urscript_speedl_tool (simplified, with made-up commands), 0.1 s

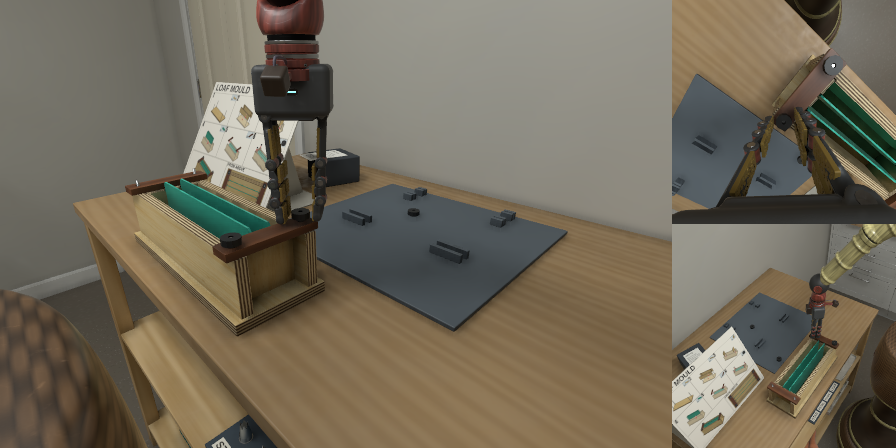R -52 185 491, 0 100 0, -100 0 9, 34. Base. Camera 325, -1 40 92, 100 1 0

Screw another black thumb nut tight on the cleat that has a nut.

speedl(in_tool([-0.002, -0.005, -0.003, 0.06, -0.03, -2.23]), a=5)
rq_move(189)
set_base([0.000, 0.000, 0.00])
